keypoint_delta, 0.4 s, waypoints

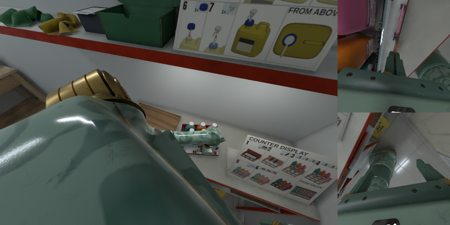R 399 604 -113, 0 100 0, 55 0 -84, 110. L 212 710 260, 0 100 4, -6 4 -100, 2. Base. Head 57 51. Camera 791, 0 78 62, 100 0 0

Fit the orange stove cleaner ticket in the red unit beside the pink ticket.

R500500500 L499506504500500502500501493 B500500500 E500500
